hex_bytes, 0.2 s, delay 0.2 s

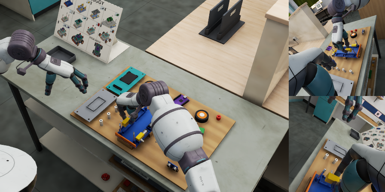R -73 1035 858, -2 100 1, -72 -2 69, 3, tips 21 41 153, 24 75 155, 9 55 80. L -317 920 910, 0 100 1, -99 0 -13, 119, tips 21 14 152, 30 -130 154, 6 -130 154. Base. Camera 1905, 0 72 69, 100 0 0

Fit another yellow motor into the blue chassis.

800803850800800800FFF800800800800800800800800800800800800800800800000800800800800800800800800800800800800
